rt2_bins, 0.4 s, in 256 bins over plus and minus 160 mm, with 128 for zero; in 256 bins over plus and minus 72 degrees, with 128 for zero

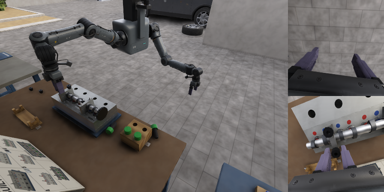R 265 -823 1033, 0 0 -100, 100 3 0, 30. L 615 183 667, 0 0 -100, 0 100 0, 94. Base. Camera 1066 -1024 1526, -53 59 -61, 74 67 1

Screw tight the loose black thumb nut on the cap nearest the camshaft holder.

0 128 128 128 128 128 126 222 128 128 128 128 128 128 0 128 128 128
